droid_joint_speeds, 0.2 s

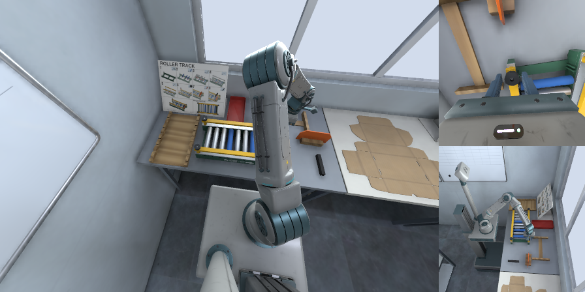R joints -24 47 -52 106 47 52 43, 546 -113 108, 0 0 -100, -100 6 0, 43. Torso joints 556. Base. Camera -9 160 732, 52 7 -85, 14 -99 0

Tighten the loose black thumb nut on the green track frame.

[0.29, -0.23, 0.46, 0.01, -0.43, -0.24, -1.67, 0.61, 0.000, 0.000, 0.000, 0.00]
